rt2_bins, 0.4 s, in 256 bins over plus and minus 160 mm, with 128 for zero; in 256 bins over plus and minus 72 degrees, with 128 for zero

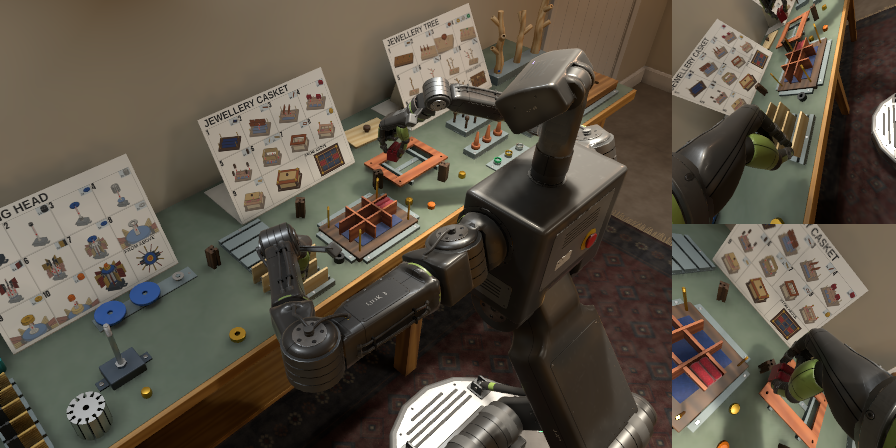R 537 -147 152, -1 0 -100, 96 29 -1, 15, tips 15 25 124, 15 66 126, 7 45 63, -10 42 56, -22 42 51. L 370 309 124, -1 -1 -100, -64 77 -1, 0, tips 15 -39 124, 17 -51 125, 6 -44 68, -10 -41 61, -21 -40 55. Base. Camera -391 886 1125, 56 -50 -67, -67 -74 -1

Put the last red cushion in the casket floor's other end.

0 109 204 128 128 129 118 254 128 128 128 128 128 128 128 128 128 128 128 128 128 128 128 128 128 128 128 128 128 255 128 128 128 128 128 128 128 128 128 128 128 128 128 128 128 128 128 128
